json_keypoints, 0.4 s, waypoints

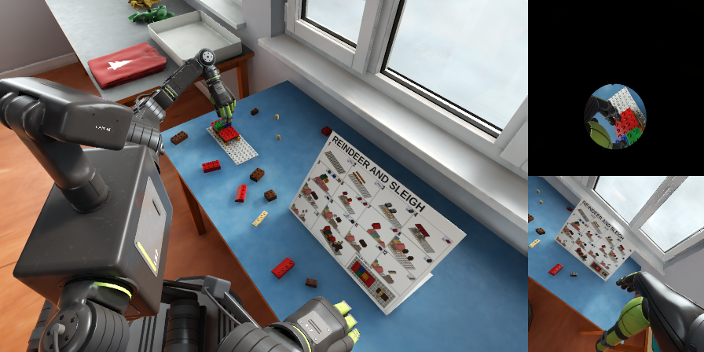R 380 -243 338, 0 0 -100, 83 56 0, 96, tips 15 -12 123, 21 106 124, 4 106 125, -13 107 122, -28 104 102. L 212 625 92, 2 -1 -100, -50 87 -1, 36, tips 15 -22 124, 24 -72 125, 6 -72 125, -10 -41 65, -22 -40 59. Base. Camera 316 -372 875, 3 66 -75, 100 -8 -2
{"right": {"points": [380.0, -242.0, 457.8, 332.2, -275.2, 337.9, 428.0, -209.8, 337.7], "thumb": [15.0, -12.0, 123.1], "index": [21.1, 105.7, 124.2], "middle": [4.0, 106.3, 125.3], "ring": [-12.5, 106.7, 121.6], "little": [-28.1, 104.4, 102.2]}, "left": {"points": [210.0, 625.8, 212.1, 197.9, 649.1, 91.7, 225.7, 601.0, 92.5], "thumb": [14.6, -21.8, 123.7], "index": [24.1, -72.3, 124.9], "middle": [6.5, -72.3, 125.1], "ring": [-10.0, -40.7, 65.4], "little": [-21.9, -39.8, 58.5]}, "base": [0.0, 0.0, 0.000]}

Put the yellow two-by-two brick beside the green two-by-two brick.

{"right": {"points": [380.1, -242.3, 457.2, 332.3, -275.5, 337.3, 428.2, -210.1, 337.1]}, "left": {"points": [235.6, 617.9, 214.7, 219.3, 644.4, 94.6, 253.8, 591.8, 94.8], "thumb": [14.6, -17.8, 123.7], "index": [24.1, -76.3, 124.9], "middle": [6.5, -76.3, 125.1], "ring": [-10.0, -40.8, 64.7], "little": [-21.4, -39.3, 59.3]}, "base": [-0.1, 0.2, 0.000]}
